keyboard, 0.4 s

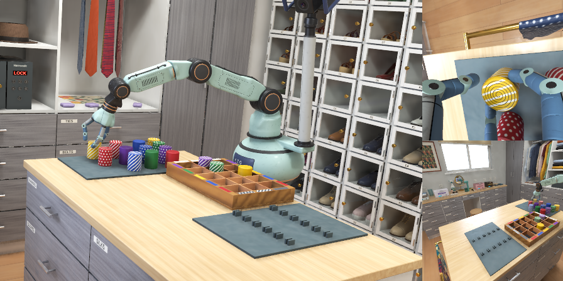R -442 521 2257, -39 92 2, 92 39 -6, 52, tips 0 -30 145, 33 15 146, -33 15 146. Base. Camera 601, 2 20 98, 100 -10 0

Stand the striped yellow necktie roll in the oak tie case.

> r49 z7 thumb 0 -4 1 index 5 5 2 middle -5 4 2
